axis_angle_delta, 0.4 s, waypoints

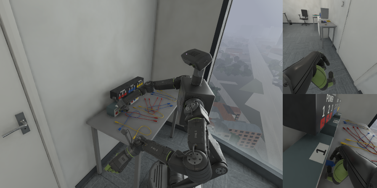R 599 -249 773, 37 -18 -91, -41 -91 1, 12, tips 15 28 106, 17 65 109, 7 45 63, -10 43 57, -22 42 51. L 475 427 901, 60 -22 -77, -35 -94 0, 11, tips 17 -28 106, 18 -66 108, 6 -43 74, -10 -40 66, -22 -39 60. Base. Camera 254 921 1609, 12 -88 -46, -99 -16 5

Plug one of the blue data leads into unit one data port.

right position: -1.8 0.7 -0.3; rotation: 0.12 0.17 0.98 2.9; gripper: 1.4; thumb: 0.2 -0.1 0.0; index: -0.1 0.2 -0.1; middle: 0.0 -0.2 0.9; ring: 0.0 -0.2 0.5; little: 0.0 -0.2 0.6
left position: 0.0 0.0 0.0; gripper: 1.2; thumb: 0.0 0.0 0.0; index: 0.0 0.0 0.0; middle: 0.0 0.0 0.0; ring: 0.0 -0.1 -0.1; little: 0.0 0.0 -0.1
base: 0.0 0.0 0.0
